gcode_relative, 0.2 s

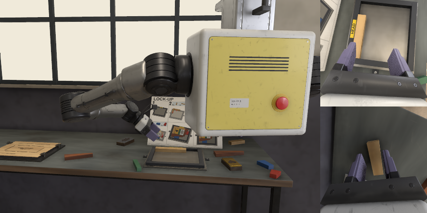R 678 -305 913, 8 -27 -96, -95 -30 0, 38. L 489 210 967, -5 -76 -65, -97 20 -15, 70. Base. Camera -685 307 1288, 98 -10 -15, -10 -100 1

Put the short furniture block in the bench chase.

T1 G91 G1 X1.6 Y-5.9 Z-20.2 A0.0 B0.0 C-0.5 S38.3
